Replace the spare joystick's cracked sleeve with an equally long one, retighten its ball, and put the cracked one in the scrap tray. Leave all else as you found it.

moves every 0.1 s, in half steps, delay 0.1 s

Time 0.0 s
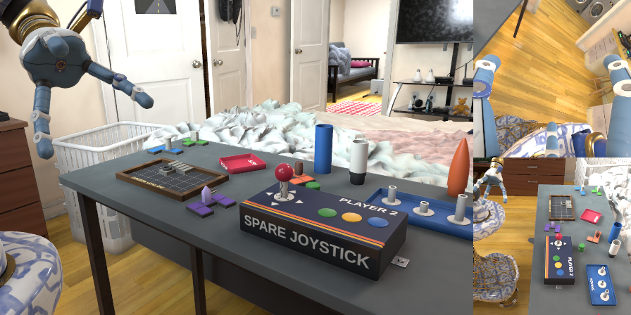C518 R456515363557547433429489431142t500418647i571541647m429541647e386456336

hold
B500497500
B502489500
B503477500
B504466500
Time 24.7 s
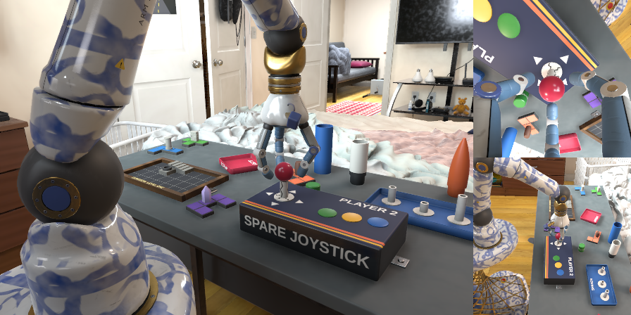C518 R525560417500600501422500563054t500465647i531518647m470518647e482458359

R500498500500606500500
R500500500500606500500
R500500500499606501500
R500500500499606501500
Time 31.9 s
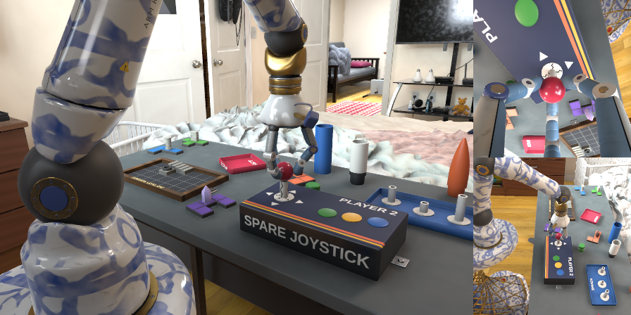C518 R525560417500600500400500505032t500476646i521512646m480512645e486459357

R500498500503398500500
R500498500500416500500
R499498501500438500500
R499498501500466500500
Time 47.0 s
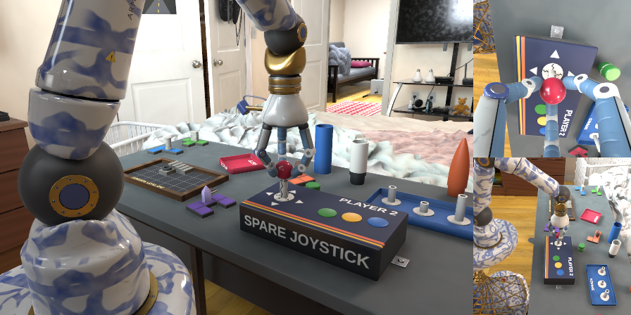C518 R525560417500600499578500562032t500477645i521513646m479511645e478457364

R499498501501398499500
R499498501500398500500
R499500501500398500500e514504491
R499500501500400500500i488492494m513496495
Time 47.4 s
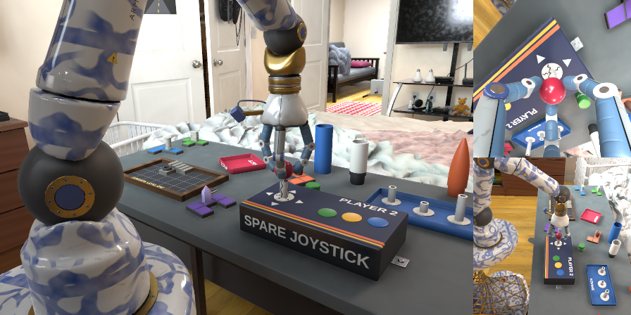C518 R525560417501600500512500599032t500476646i521512646m479511645e479457362

R499498501500400500500
R499500501500398500500
R499500501500400500500
R499500501500398500500
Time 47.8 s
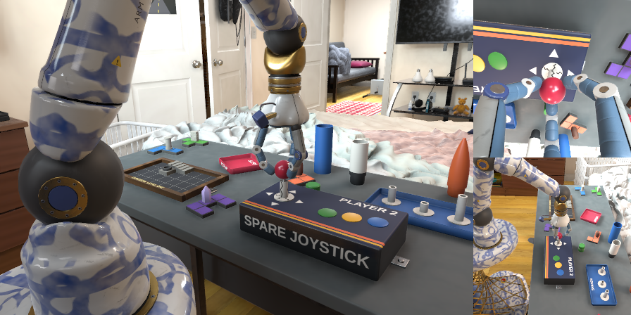C518 R525560417501600500441501580032t500476646i521512646m480511645e481457360

R499498501500398500500e517504485
R500498500500400500500
R500498500500400500500
R500498500500398500500
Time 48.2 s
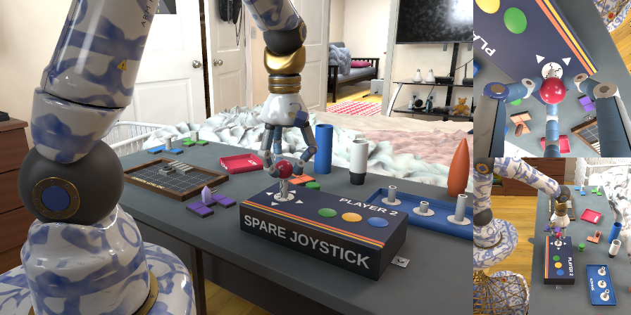C518 R525560417501600500401501517032t500476645i522512646m480511645e485458357

R500498500500398500500
R500498500500400500500
R500496500500402500500
R500496500500418500500
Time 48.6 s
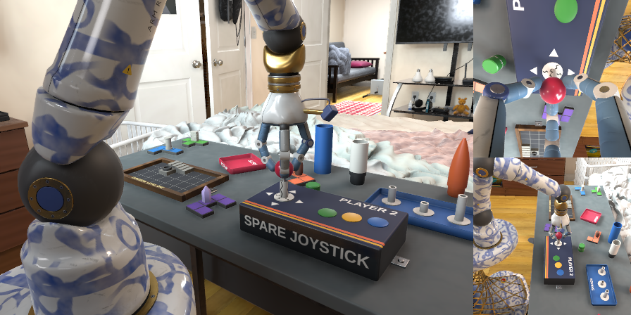C518 R525559417501600500417500444032t500477645i522512646m480511645e488459354

R501498499500440500500e521508484
R500498500500468500500
R500500500501490501500
hold
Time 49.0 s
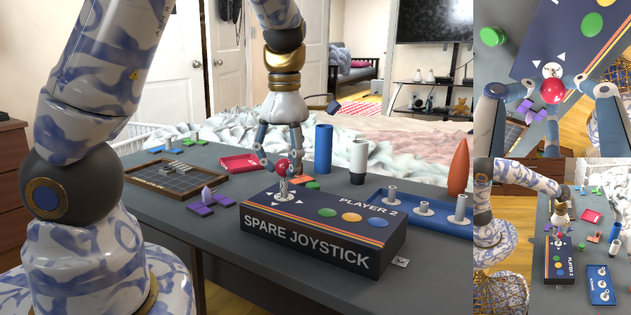C518 R525559417500600500436500423032t500477645i522512646m480511645e491461352

R501500501500500500500
hold
hold
R499488499
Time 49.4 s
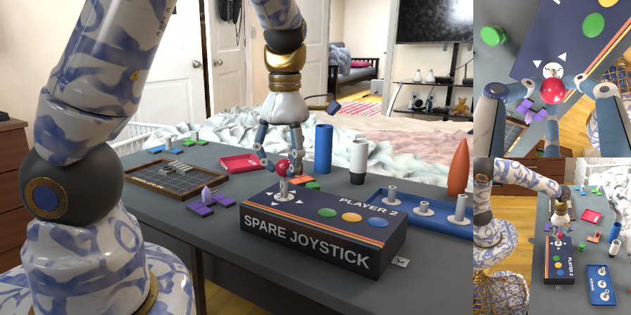C518 R525559418500600500436500423032t500477645i522512646m480511645e491461352

R500478497500506500500
R508474497500522500500i486493493m511495495
R520476497499542501500
R528484493499560501500
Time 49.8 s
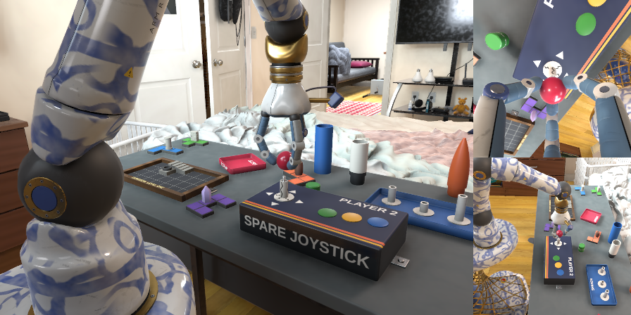C518 R526555417500600500428500431032t500477645i522512646m480511645e489459352

R532494492500572500500
R535498492500578500500
R537498493500578500500
R537500493499578499500
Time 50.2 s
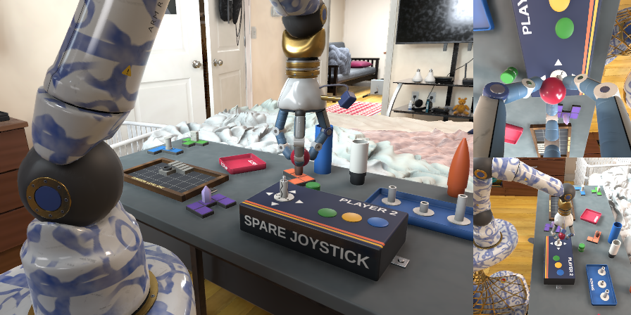C518 R535553415500600500401500486032t500477645i521512645m480511645e489460354

R535500492499578499500
R535502492500578500500
R535504492500576500500
R531514493500570500500
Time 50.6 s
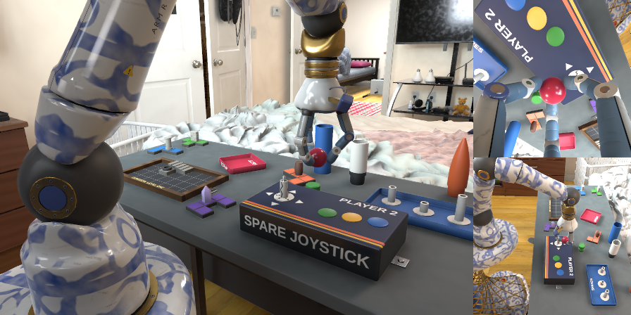C518 R542554413500600500410500543032t500477645i521512645m480511645e491461357

R527524495501562499500
R518532495500542497500
R510534498499520499500
R504534498500508500500
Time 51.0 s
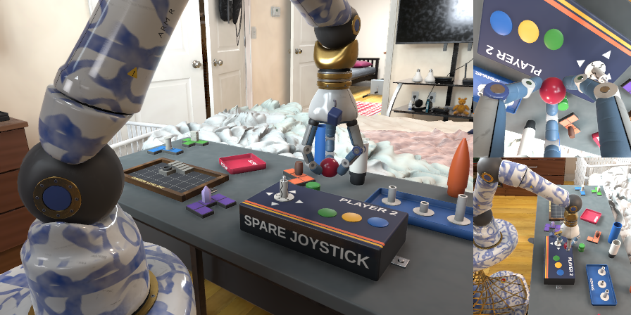C518 R547560412500600500429501570032t500477645i521512645m480511645e494463359

R500534500
R500532500
R500532500
R500528500
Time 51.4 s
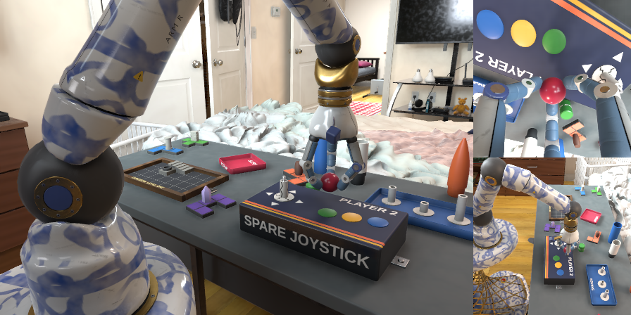C518 R547568412500600500429500571032t500477645i521512645m480511645e497465360

R500522500
R500512500
hold
hold
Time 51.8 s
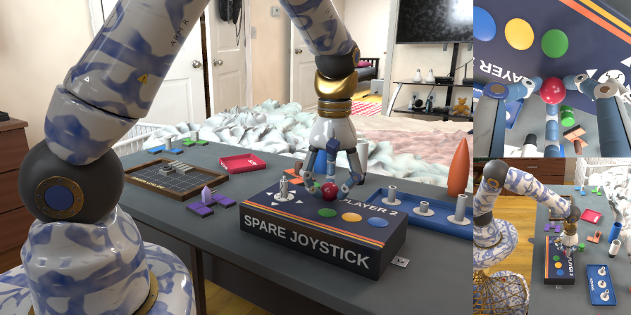C518 R547571412500600500429500571032t500477645i521512645m480511645e499466361

Rt500507498i490494496m509497497
Rt500502499i497498499m503499499
Rt500499500i501500500m499500500
R500498500t500499500i501501500m499501500
R500488500t500498500i501501500m499501500e500500492
R500476500t500498500i501501500m498501500
